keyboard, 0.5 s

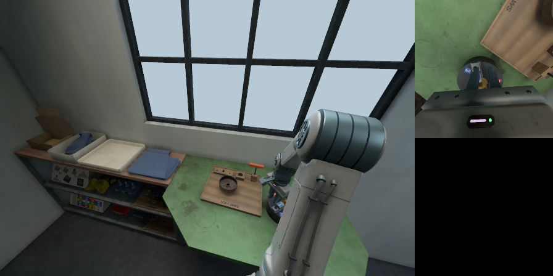R 309 619 449, 0 100 1, -36 -1 93, 20. Base. Camera 736, 0 53 85, 100 0 0

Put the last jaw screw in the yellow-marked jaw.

> a69 f1 w89 e16 z3
